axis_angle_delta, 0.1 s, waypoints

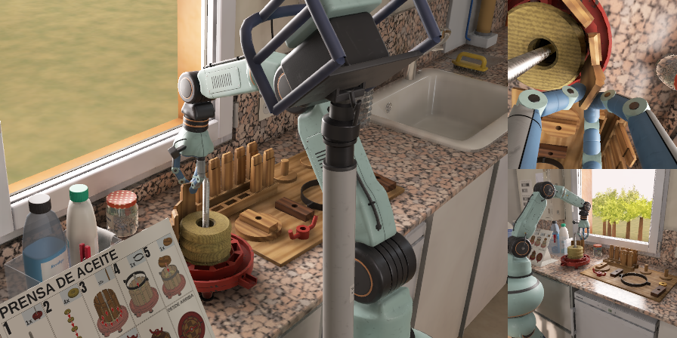R 528 -52 212, 3 9 -100, 95 -31 0, 4, tips 0 -16 146, -1 4 143, -10 5 145. Base. Camera -557 1100 1060, 55 -71 -45, -78 -63 4

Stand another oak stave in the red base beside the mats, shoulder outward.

position: -0.2 -0.6 -0.9; rotation: -0.01 -0.16 -0.99 0.3; gripper: 3.0; thumb: -0.1 3.0 -2.0; index: -2.5 -1.9 -2.8; middle: 3.1 -1.7 -2.8
base: 0.0 0.0 0.0
